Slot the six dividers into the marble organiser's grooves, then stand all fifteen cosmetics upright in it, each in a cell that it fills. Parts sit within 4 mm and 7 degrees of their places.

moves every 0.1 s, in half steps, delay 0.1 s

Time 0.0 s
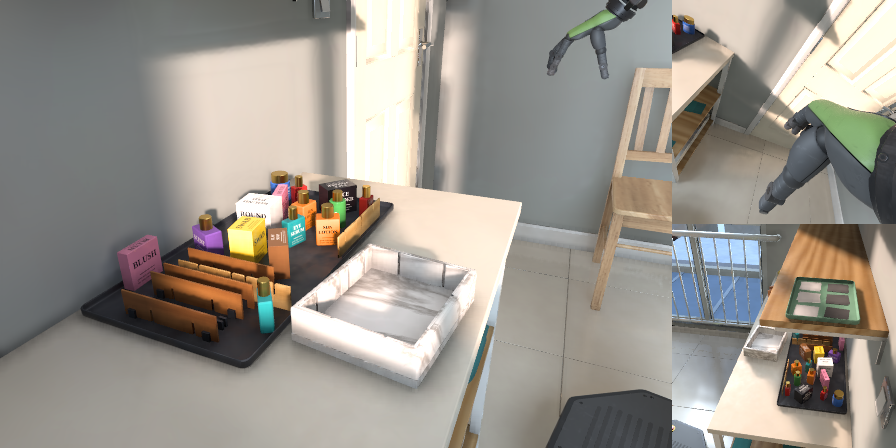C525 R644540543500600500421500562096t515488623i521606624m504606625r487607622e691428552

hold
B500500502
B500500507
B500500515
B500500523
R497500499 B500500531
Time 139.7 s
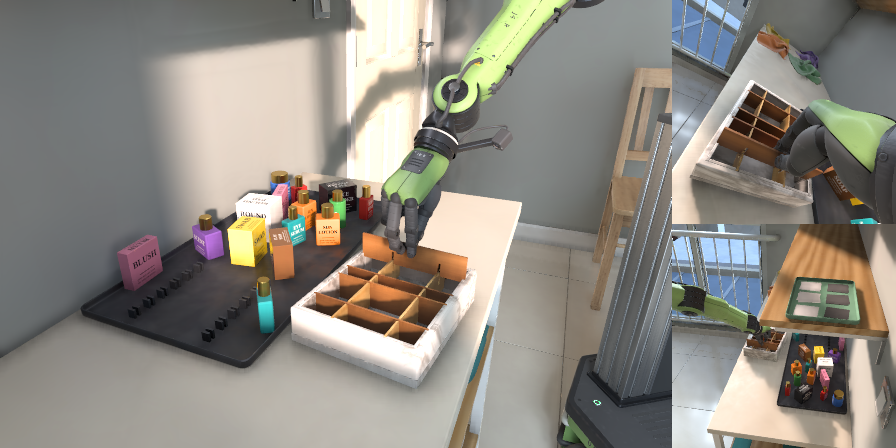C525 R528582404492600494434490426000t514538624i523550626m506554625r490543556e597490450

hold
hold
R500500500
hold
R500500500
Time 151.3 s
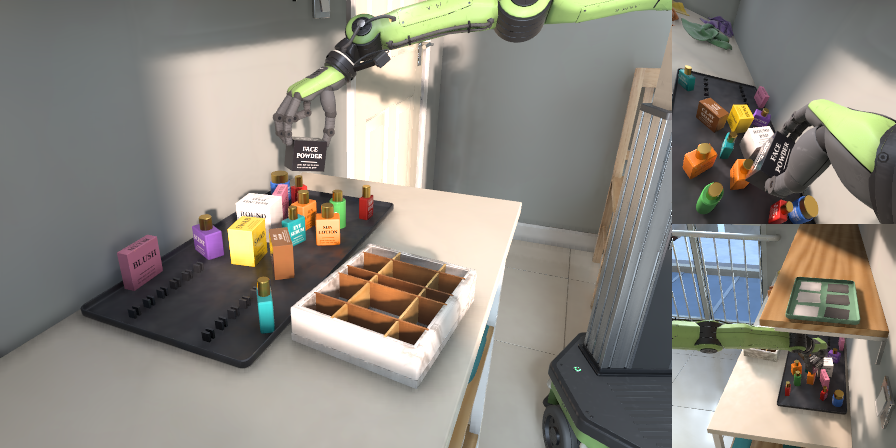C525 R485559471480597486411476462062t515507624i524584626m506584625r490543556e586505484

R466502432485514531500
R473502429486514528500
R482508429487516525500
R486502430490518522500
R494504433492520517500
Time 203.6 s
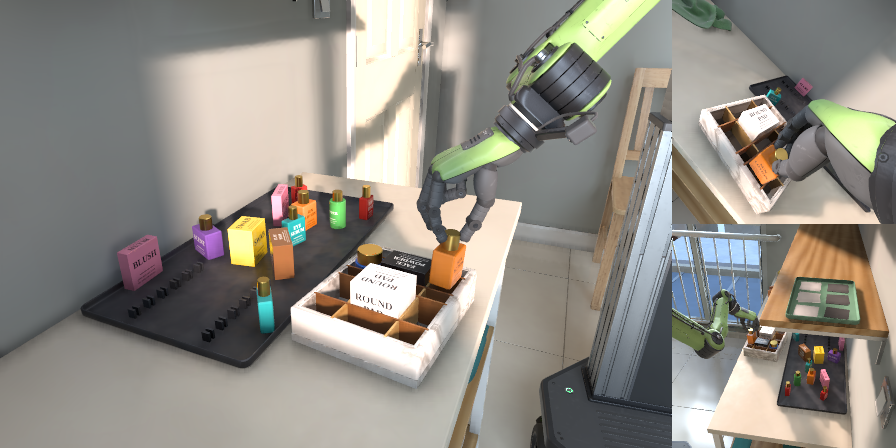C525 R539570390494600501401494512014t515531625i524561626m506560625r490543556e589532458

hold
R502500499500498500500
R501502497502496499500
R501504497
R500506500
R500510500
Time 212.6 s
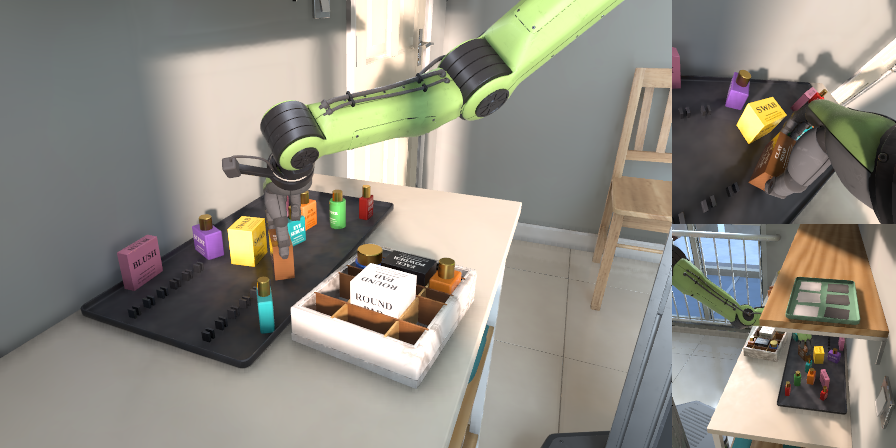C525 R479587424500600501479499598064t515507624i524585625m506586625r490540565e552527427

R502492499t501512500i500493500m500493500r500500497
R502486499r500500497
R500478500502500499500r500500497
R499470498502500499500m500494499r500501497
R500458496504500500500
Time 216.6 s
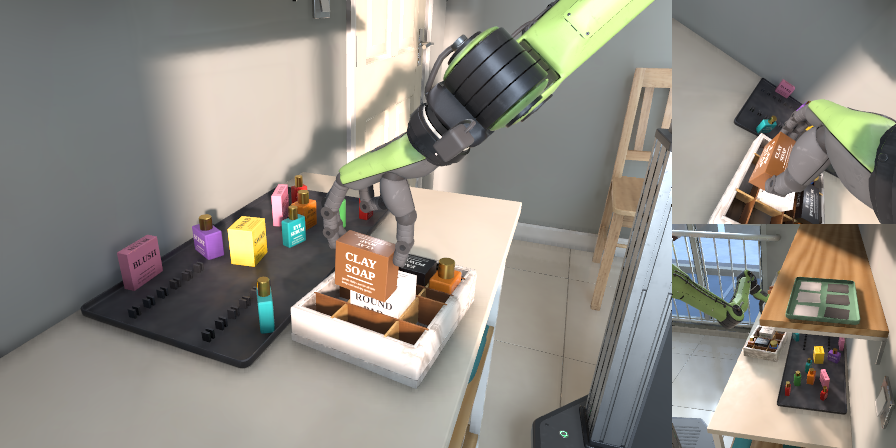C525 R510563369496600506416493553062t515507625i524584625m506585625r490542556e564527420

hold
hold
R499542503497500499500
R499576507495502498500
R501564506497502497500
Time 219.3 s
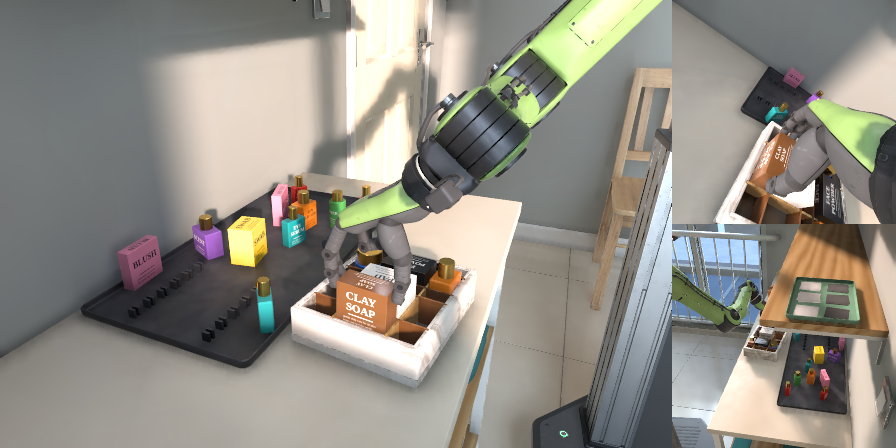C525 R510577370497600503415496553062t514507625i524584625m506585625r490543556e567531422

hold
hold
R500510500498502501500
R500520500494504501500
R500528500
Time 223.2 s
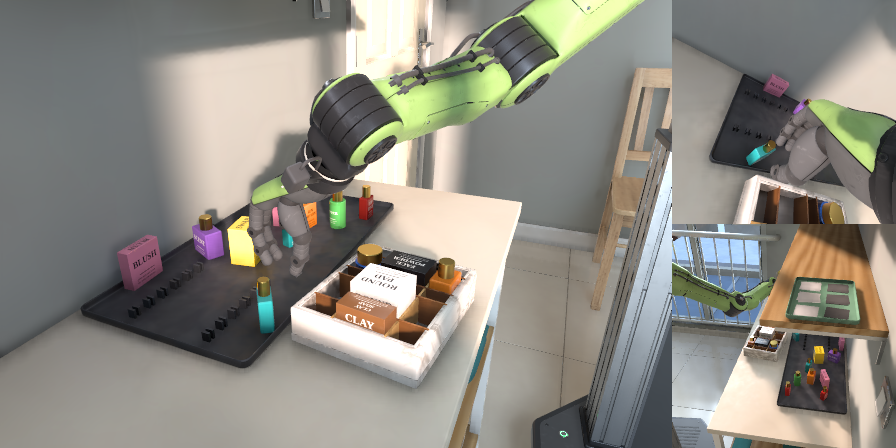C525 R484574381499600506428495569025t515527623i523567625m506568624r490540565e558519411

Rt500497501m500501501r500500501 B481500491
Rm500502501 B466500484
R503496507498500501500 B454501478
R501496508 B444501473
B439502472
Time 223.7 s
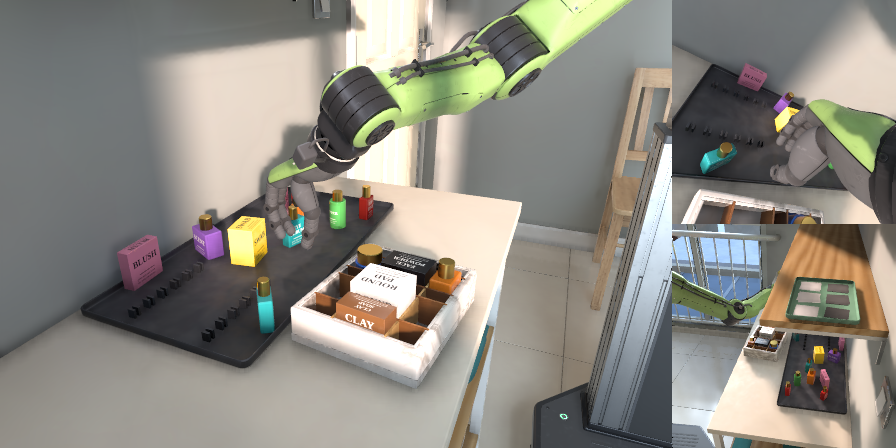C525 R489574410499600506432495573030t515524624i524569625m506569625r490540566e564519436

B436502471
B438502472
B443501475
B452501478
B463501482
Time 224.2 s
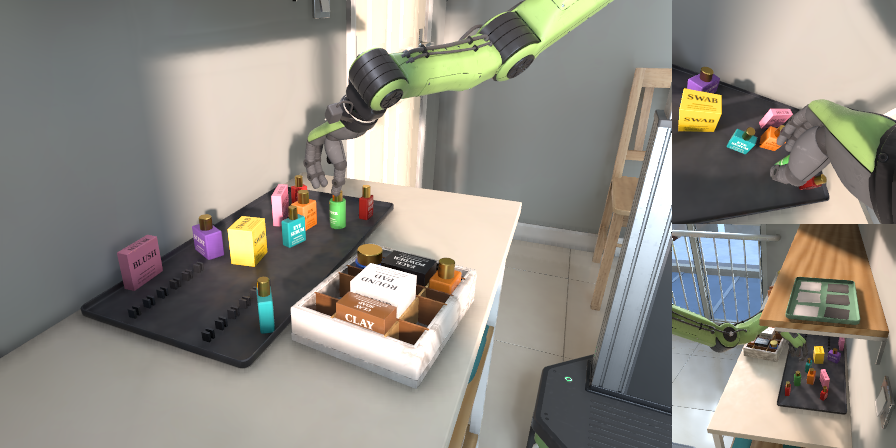C525 R500574457499600506440495580030t515524624i524569625m506569625r490540566e577519475

R499502494 B476500488
B490500496
hold
hold
hold
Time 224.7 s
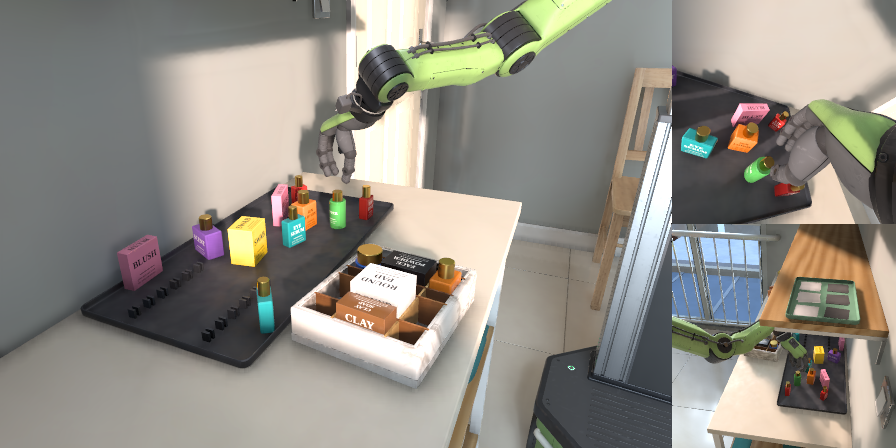C525 R503574465500600506441495581030t515524624i524569625m506569625r490540566e581520482

hold
hold
hold
hold
R499520498497502499500
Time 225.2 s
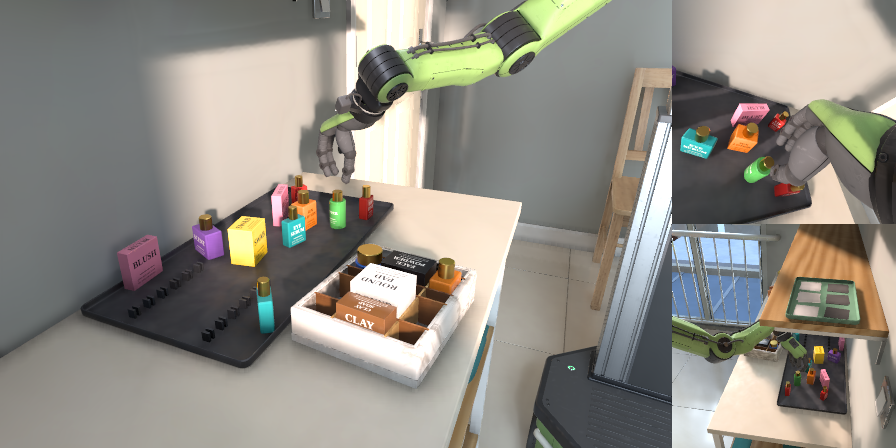C525 R503574465500600506441495581030t515524624i524569625m506569625r490540566e581520482

R499540498494502501500
R499540498494500501500
R500528500t500505500i500497500m500495500
R500518500t500506500i500496500
R502512499498500501500i500496500m500494500
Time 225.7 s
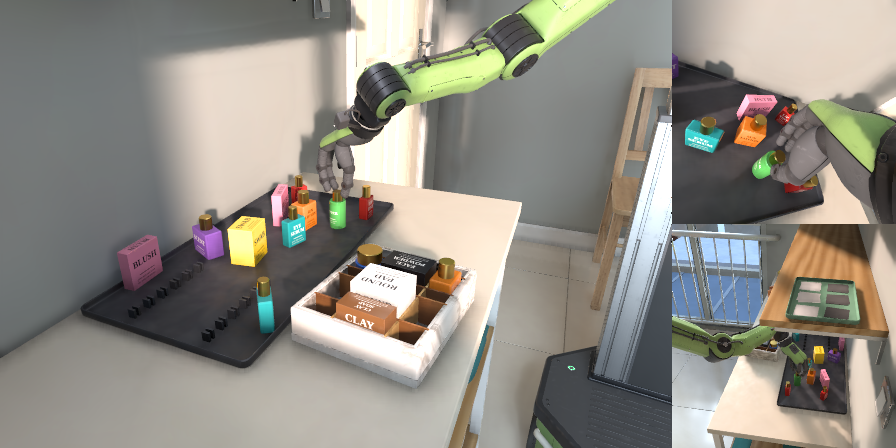C525 R502582465500600502442498581023t515528624i524567625m506565626r490540566e582521480

R500506500t500505500i500496500m500494500
Rt500504500i500496500m500495500
R500500500t500504500i500496500m500494500
Rt500499500i500495500m500499499
Ri500495500m500500499
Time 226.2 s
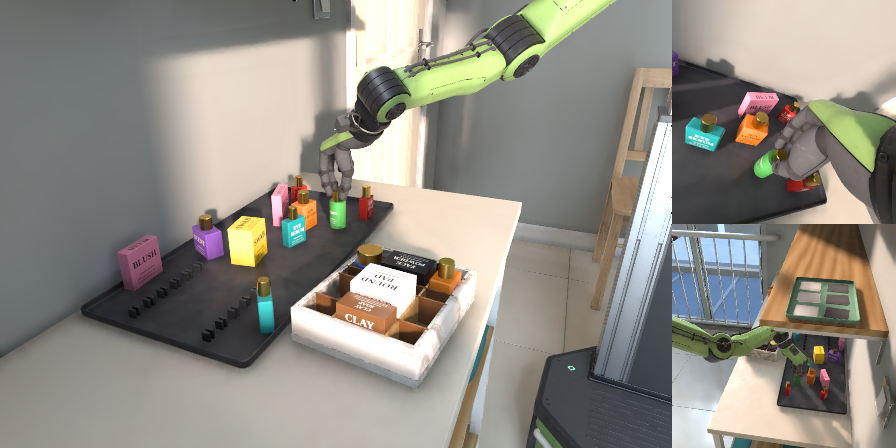C525 R502583465499600502442498581014t515531625i524561625m506560626r490540566e582521480

Ri500495500
Rt500507498i500500499m500496499
Rt501512497i499499499m500494499r500500497
Rt501509498i499500499m500496499
R500494500i499498499r500500497
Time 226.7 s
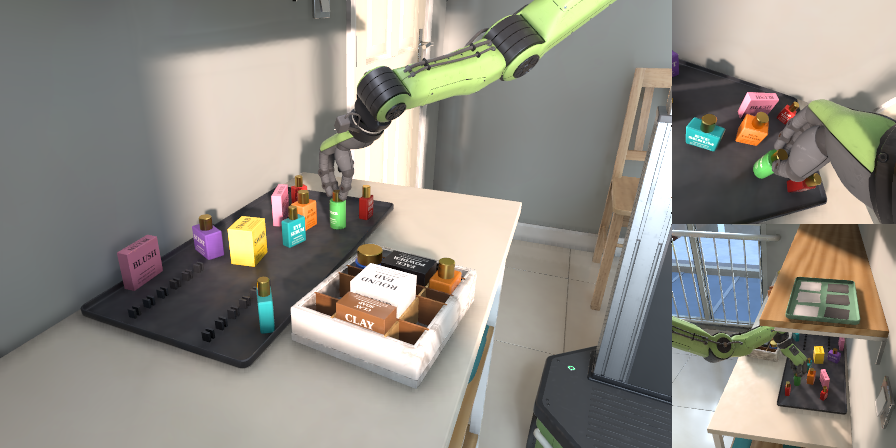C525 R502583465499600502442498581013t516532624i524560625m506559626r490540564e582521480

R502486499502500499500t500508498i500496499m500495498r500500497
R500476500502502499500t500509498
R499468498502502499500r500500497
R500458496503504501500m499494498r500501497
R501450497504504500500m499494497
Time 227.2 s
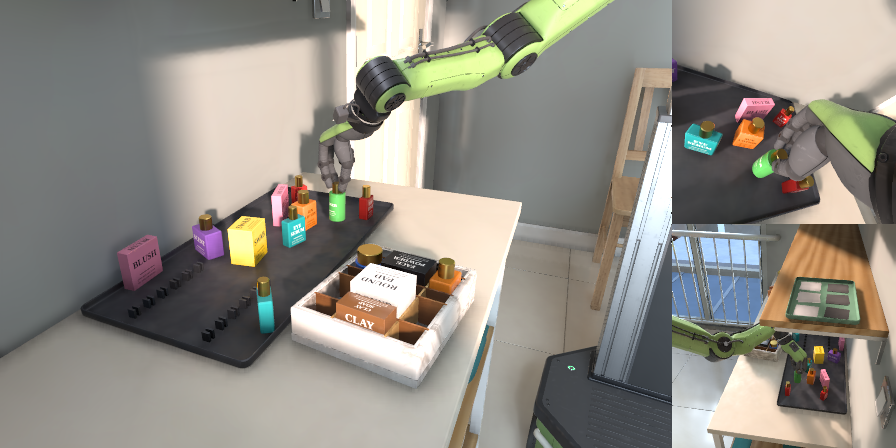C525 R502576465500600504443497582012t516532625i524560625m506559626r490541559e581520481

R501444497504504500500t500510497r500501498
R499444498504504498500r500501498
R500446496t500511497i499496499
R501446497502504499500t500512496i499495498m500493497r500501499
R507458497500510500500r500501499
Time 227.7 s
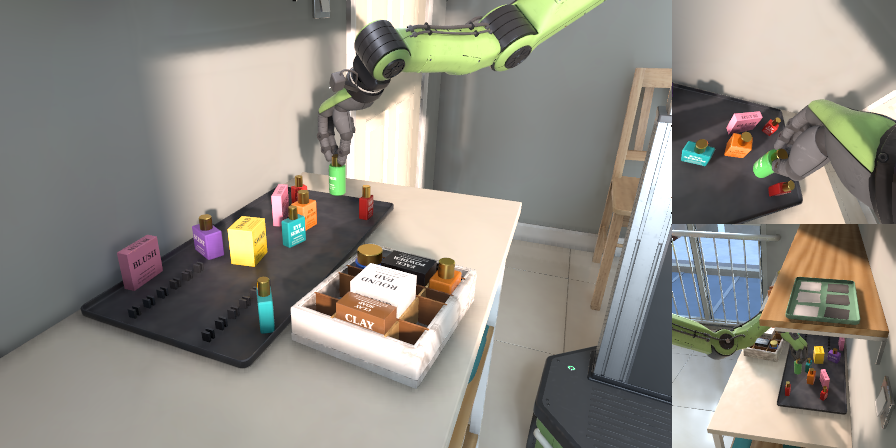C525 R502562464500600507446495584012t516532624i524560625m506559625r490542556e578516482

R514476496498514501500t500512497
R512490497498510501500
hold
hold
R500500500
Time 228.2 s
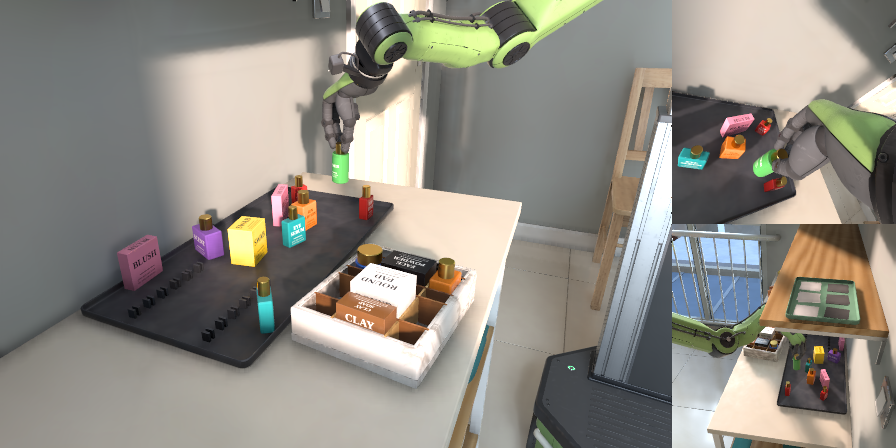C525 R504559464500600506452495588012t516532625i524559625m506559625r490543556e578515481

R500498500500500500500
hold
B501500504
B505500514
B510500530
R501500493 B515501547
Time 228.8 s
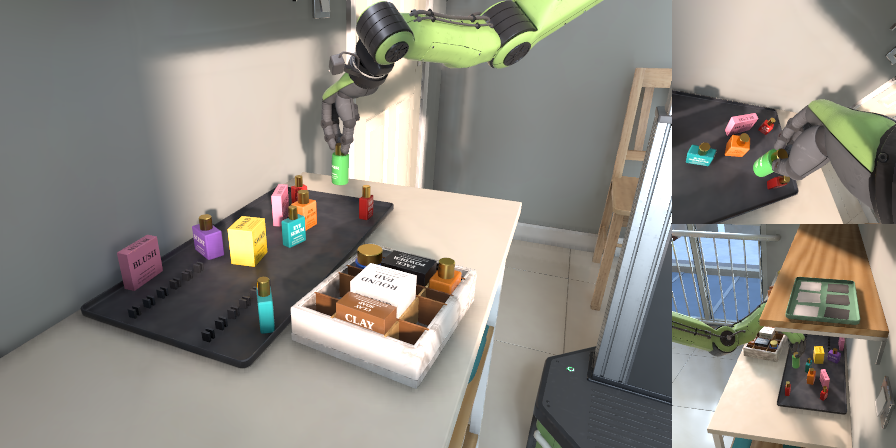C525 R504559455500600506449495586012t516532625i524559625m506559625r490543556e576515475

B519501560
B522501568
R502500499 B524502572
R502500499 B524502573
B523502569
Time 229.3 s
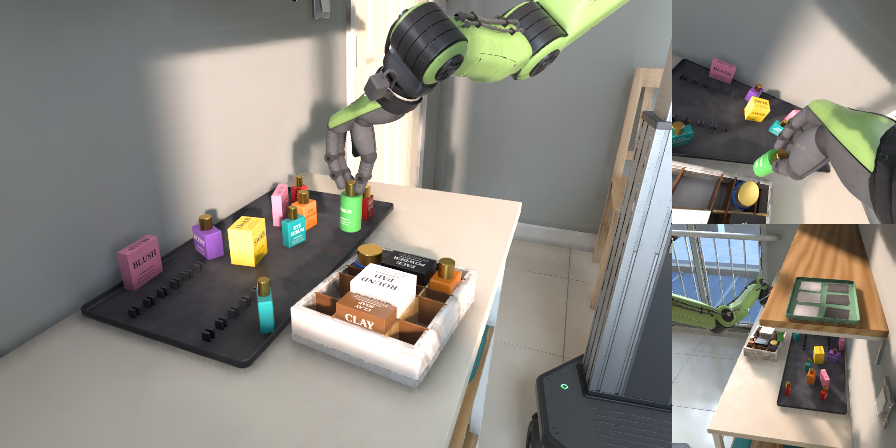C525 R510559398499600505429495570012t516532625i524559625m506559625r490543556e576515436

B520501561
B517501552
B512501539
R499496503 B507500523
R497498503
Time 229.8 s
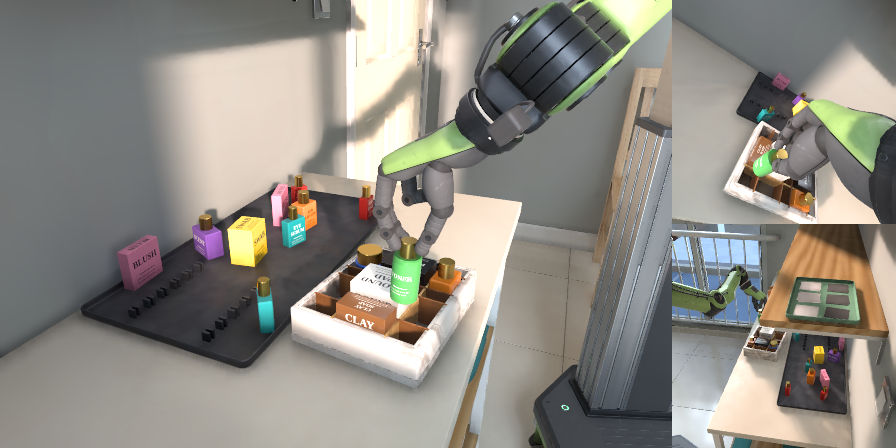C525 R522559361498600506418495558012t516532625i524559625m506559625r490543556e580515409

R496498506
hold
hold
hold
hold
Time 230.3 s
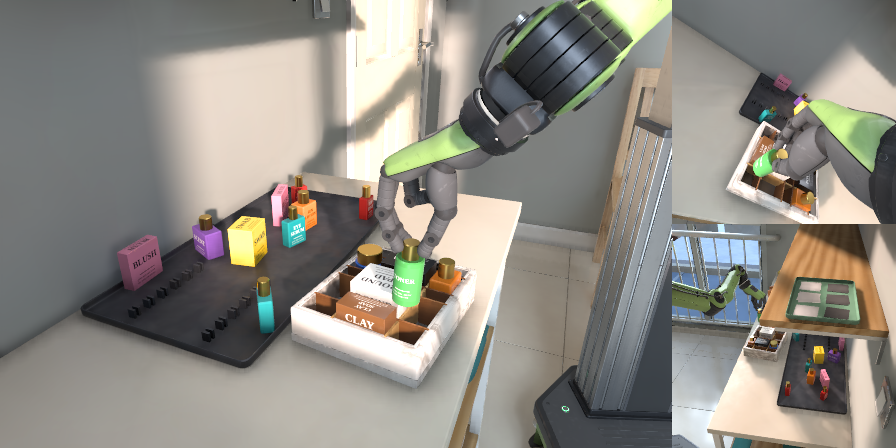C525 R522559362498600506418495558012t516532625i524559625m506559625r490543556e580515410

hold
hold
R499508503499510498500
R498518505498520495500
R499522507498526495500
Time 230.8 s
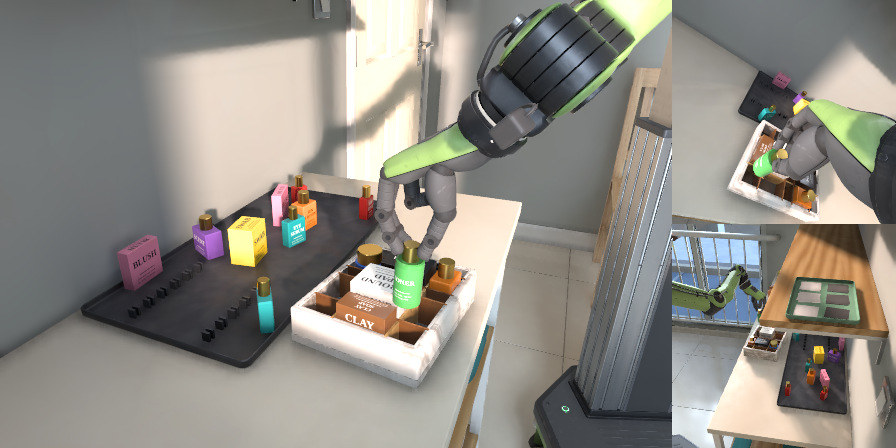C525 R522561362500600505423497563012t516532625i524559625m506559625r490543556e581515408

R499522507496522495500
R500528504
R502532504499500498500m500492496
R501530502500494500500
R500524500500494500500
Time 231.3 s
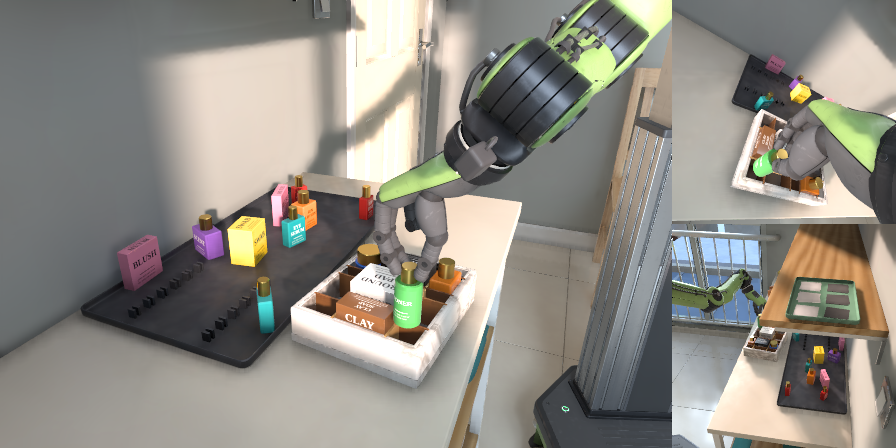C525 R521568363503600503428500569012t516532625i524559625m506559625r490543556e582515405

R500516500500494500500
R500510500
R500510500500496500500
R502510499
hold
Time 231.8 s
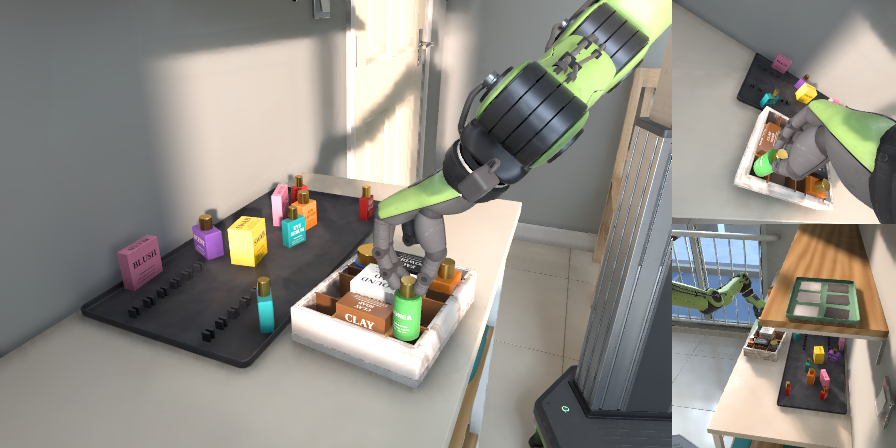C525 R522572363503600503425500566012t516532625i524559625m506559625r490543556e583516405

hold
hold
R498510501498508501500
R499522503496514500500
R500528500496506500500
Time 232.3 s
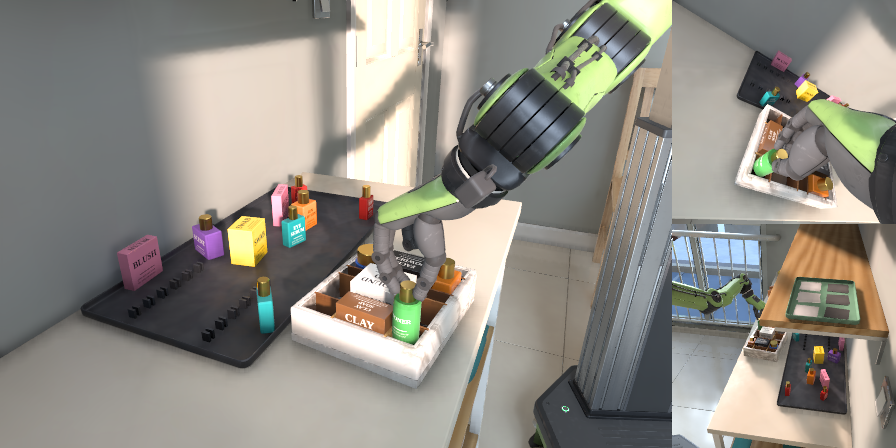C525 R521574363503600501429501570012t516532625i524559625m506559625r490543556e583516404

R502528499498496501500
R501524502500492500500
R501518502500492500500
R500514500500494500500
R502510499500496500500
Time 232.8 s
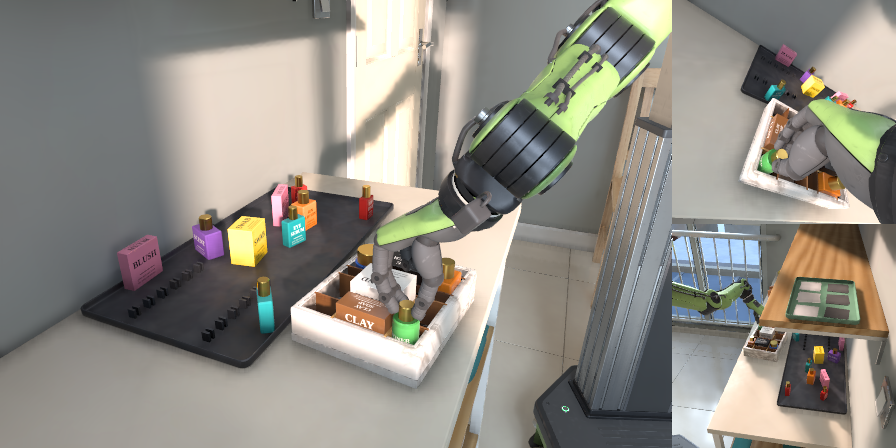C525 R521580363503600500425502566012t516532625i524559625m506559625r490543556e584517404

hold
R500502500
hold
Ri499497499
Rt500509497m500494497
R500500500t500503499i500499500m500498499
Rt500499500i500501500m500501500
R500498500t500498500i500502500m500502500
R500496500t500498500i500503500m500503500
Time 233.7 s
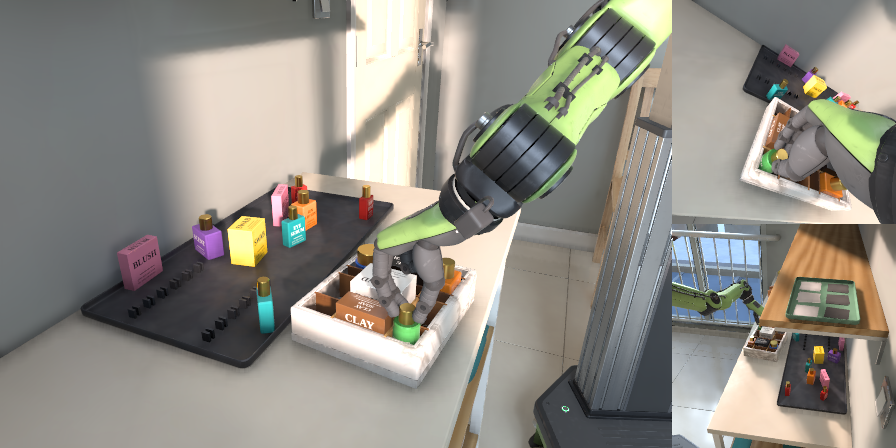C525 R521581363503600500425502566014t516530625i524560625m507560625r490543556e584517405

R500494500m500502500
R500492500t500499500i500501500
R500486500t499500500m500501500r500498504
R500478500503500501500t500501500r500499505
R502468499503500501500i500501500r500499506
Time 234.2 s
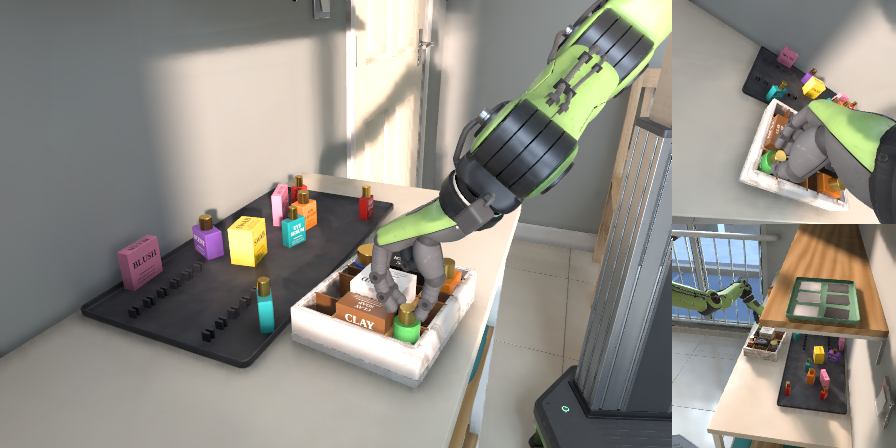C525 R521578363503600501425501566018t515529625i524562625m507562625r490542558e584517405

R500462500503500501500r500499506
R489462505503498503500
R476472511503494503500t500496499i500504500m500504500r500499503
R466502517502490504500t500488499i500512500m500513500
R465528520502488504500t500480500i500520500m500520500r500500501
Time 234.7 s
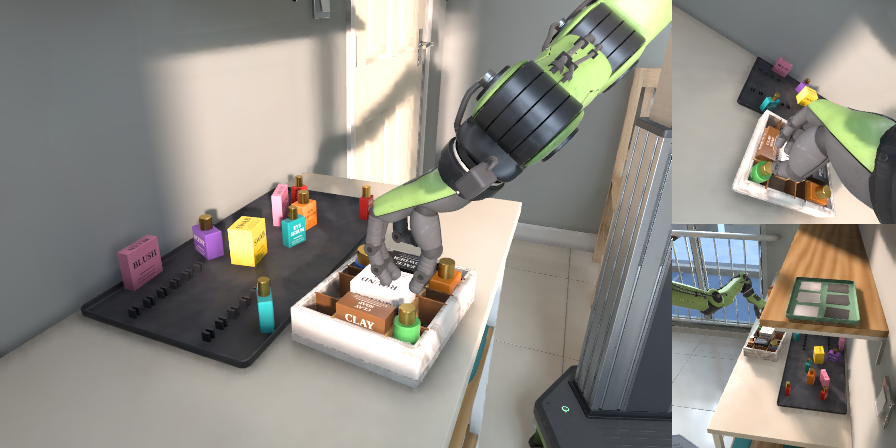C525 R518570365501600504423498564022t515528624i524565625m507565625r490540565e581515407

R478526514501492502500t500479500i500521500m500522500
R492510506499496503500
hold
R502498499
hold
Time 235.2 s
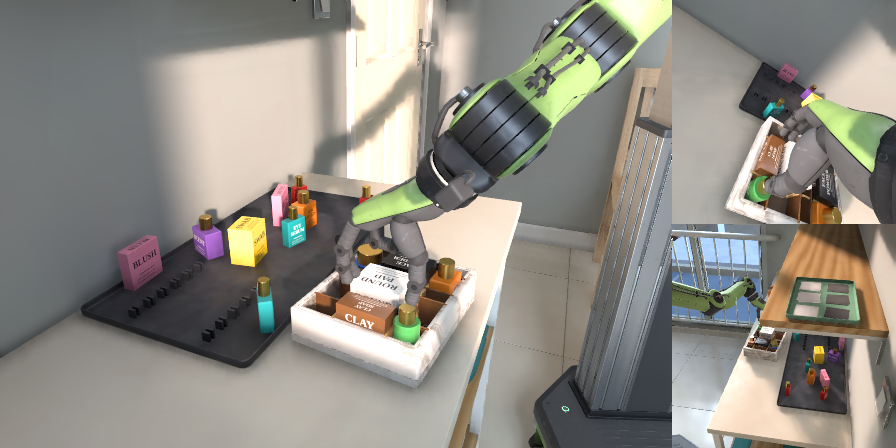C525 R514574367498600504420496560069t515505624i524588625m507589625r490540566e581516409

hold
B502500499
B509500496
B520500492
B532500488
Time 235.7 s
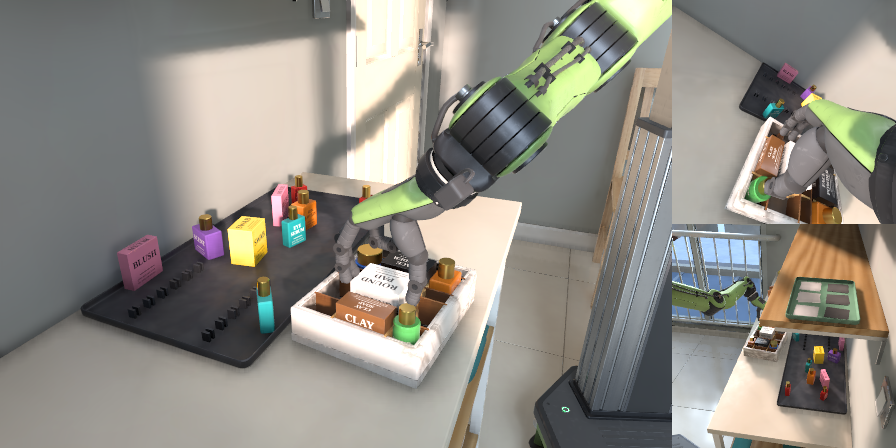C525 R513574367498600503420497560069t515505624i524589625m507590625r490540566e580516406

R500504496502500499500 B542500485
B550499482
B557499478
B563499477
B567499475
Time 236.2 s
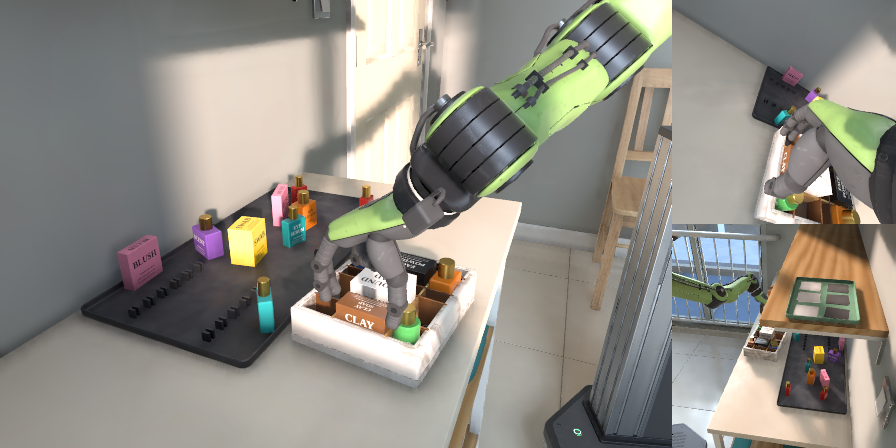C525 R505574354499600504424497565069t515505624i524589625m507590625r490540566e574516387

R499500498 B570498473
B570498472
B569498474
B566499476
B561499477
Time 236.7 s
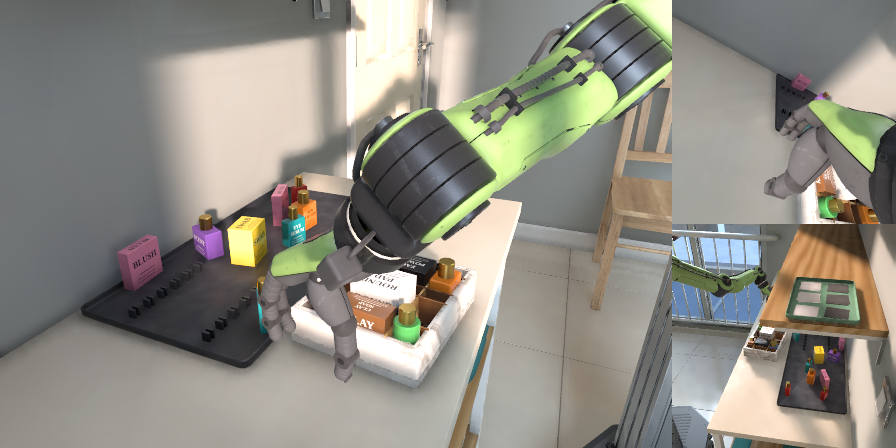C525 R492574336499600504431497572069t515505624i524589625m507590625r490540566e564516362

B555499479
B547499481
R501498502 B538499486
B527500490
B517500494
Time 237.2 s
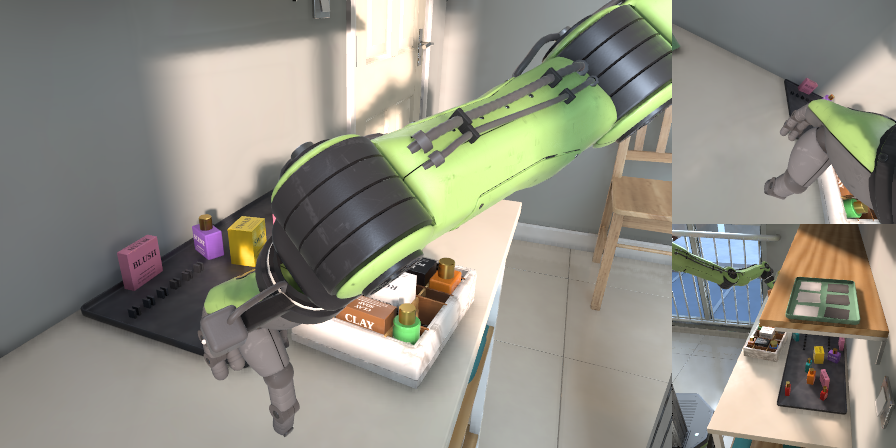C525 R482575323500600504436496577069t515505624i524589625m507590625r490540566e556516347

B507500496
R502498504 B505500493
B509500485
B517499473
R497502497 B525499463
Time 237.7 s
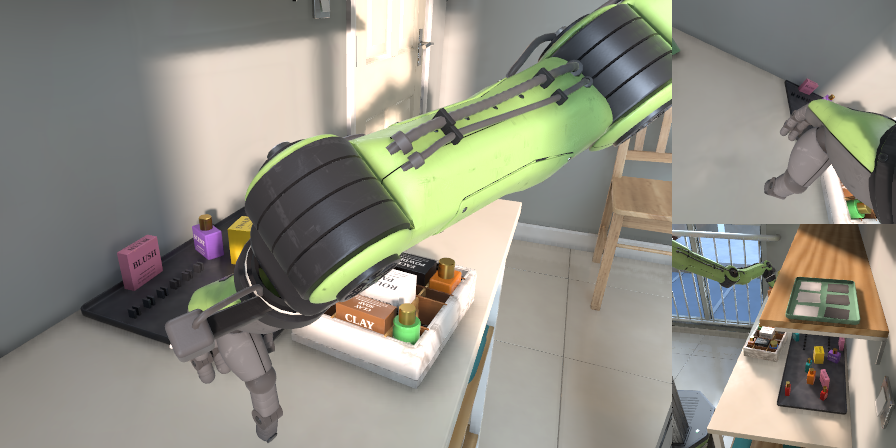C525 R479574325500600504439497579069t515505624i524589625m507590625r490540566e554516347

B531499456
B537498448
R501500502 B541498439
B546497433
B550497428
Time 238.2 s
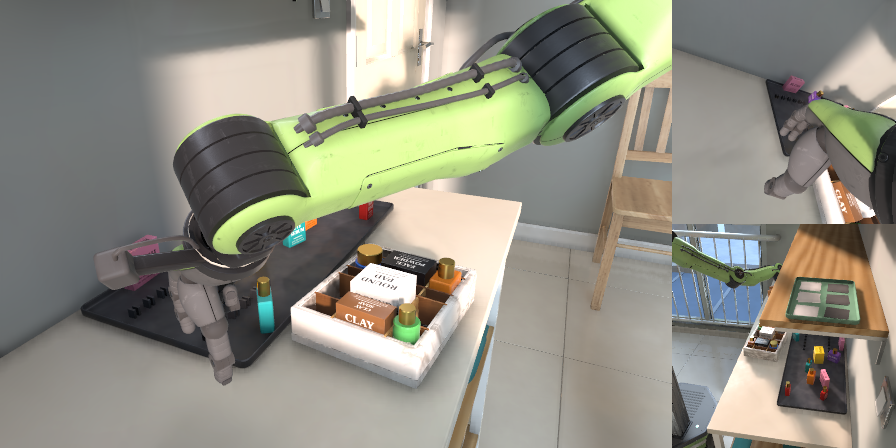C525 R468574345500600504455496589069t515505624i524589625m507590625r490540566e545516353

R498502501 B553496422
B555496419
B556495417
B556495417
R501500502500502500500 B556495418
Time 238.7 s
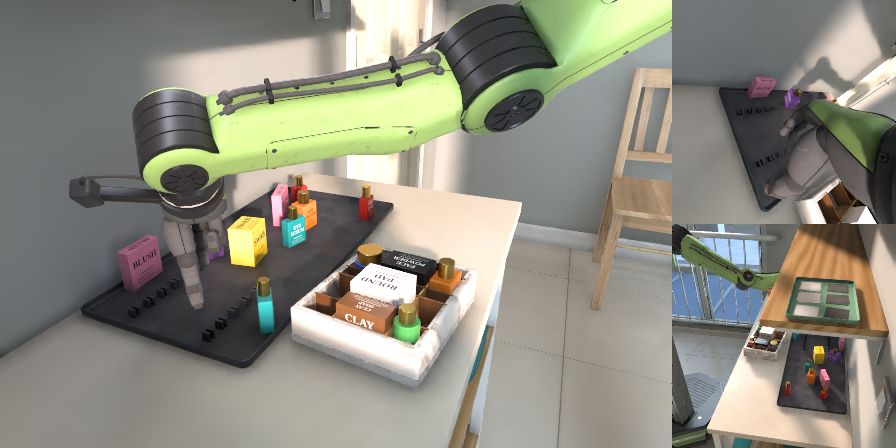C525 R458574380502600504483496598069t515505624i524589625m507590625r490540566e534516365

R500500500 B554496423
R502500499500500500500 B553496425
B549496428
R500500500 B545497434
B540497442
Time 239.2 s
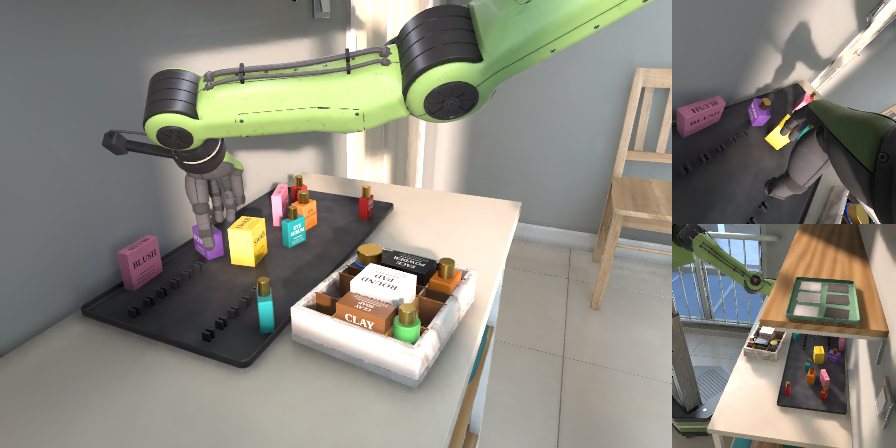C525 R459575413503600503511496599069t515505624i524589625m507590625r490540566e528515377

B535497450
B529498458
R502498499 B522498470
R501498497 B516499479
R501498497 B509499488
